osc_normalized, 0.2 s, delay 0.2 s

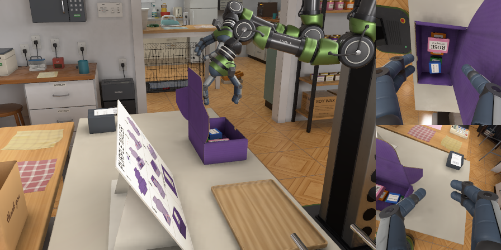R 509 -240 320, 78 8 -61, 31 -91 27, 44, tips 0 -32 146, 12 30 147, -12 30 147. L 520 48 208, 0 0 -100, 100 1 0, 86, tips 0 52 145, 12 -51 147, -12 -51 147. Base. Camera 876 1119 545, -20 -91 -36, -98 22 -1

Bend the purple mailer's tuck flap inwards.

[0.100, 0.092, -0.070, 0.543, 0.212, -0.278, 0.29, 0.000, 0.000, 0.000, 0.000, 0.000, 0.000, 0.000, 0.000, 0.000, -0.011, 0.076, 0.026, -0.460, 0.055, 0.487, -0.33, 0.000, 0.000, 0.000, 0.000, 0.000, 0.000, 0.000, 0.000, 0.000, 0.000, 0.000, 0.000]
